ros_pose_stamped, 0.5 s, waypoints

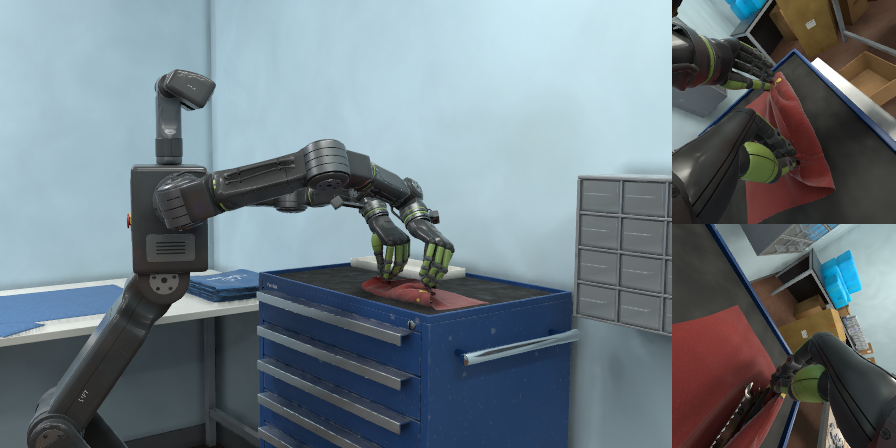R 573 -307 53, -26 -20 -94, 54 -84 4, 0, tips 14 40 126, 23 50 125, 4 51 127, -13 47 122, -28 49 110. L 523 -143 47, 0 1 -100, -35 94 0, 0, tips 16 -39 125, 22 -52 126, 5 -48 126, -13 -47 122, -28 -49 109. Base. Camera -44 -1848 343, 25 96 -10, 97 -25 0
right_pose: {position: {x: 0.5732, y: -0.3067, z: 0.0525}, orientation: {x: 0.947, y: 0.275, z: -0.153, w: 0.063}}
right_gripper: {position: 0.0000}
right_thumb: {thumb_x: 0.0142, thumb_y: 0.0405, thumb_z: 0.1258}
right_index: {index_x: 0.0229, index_y: 0.0495, index_z: 0.1255}
right_middle: {middle_x: 0.0044, middle_y: 0.0506, middle_z: 0.1265}
right_ring: {ring_x: -0.0127, ring_y: 0.0470, ring_z: 0.1217}
right_little: {little_x: -0.0279, little_y: 0.0488, little_z: 0.1095}
left_pose: {position: {x: 0.5229, y: -0.1433, z: 0.0470}, orientation: {x: -0.178, y: 0.984, z: 0.003, w: 0.001}}
left_gripper: {position: 0.0000}
left_thumb: {thumb_x: 0.0160, thumb_y: -0.0390, thumb_z: 0.1248}
left_index: {index_x: 0.0219, index_y: -0.0517, index_z: 0.1261}
left_middle: {middle_x: 0.0046, middle_y: -0.0483, middle_z: 0.1264}
left_ring: {ring_x: -0.0126, ring_y: -0.0466, ring_z: 0.1218}
left_little: {little_x: -0.0279, little_y: -0.0487, little_z: 0.1088}
base: {forward: 0.0000, left: 0.0000, turn_left: 0.000}

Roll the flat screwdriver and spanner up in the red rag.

right_pose: {position: {x: 0.5732, y: -0.3067, z: 0.0484}, orientation: {x: 0.944, y: 0.276, z: -0.164, w: 0.070}}
right_thumb: {thumb_x: 0.0169, thumb_y: 0.0620, thumb_z: 0.1182}
right_index: {index_x: 0.0200, index_y: 0.0385, index_z: 0.1210}
right_middle: {middle_x: 0.0043, middle_y: 0.0444, middle_z: 0.1234}
right_ring: {ring_x: -0.0127, ring_y: 0.0477, ring_z: 0.1217}
right_little: {little_x: -0.0278, little_y: 0.0492, little_z: 0.1095}
left_pose: {position: {x: 0.5237, y: -0.1422, z: 0.0418}, orientation: {x: -0.178, y: 0.984, z: 0.003, w: 0.003}}
left_thumb: {thumb_x: 0.0170, thumb_y: -0.0568, thumb_z: 0.1183}
left_index: {index_x: 0.0203, index_y: -0.0409, index_z: 0.1218}
left_middle: {middle_x: 0.0049, middle_y: -0.0418, middle_z: 0.1231}
left_ring: {ring_x: -0.0126, ring_y: -0.0465, ring_z: 0.1218}
left_little: {little_x: -0.0278, little_y: -0.0486, little_z: 0.1087}
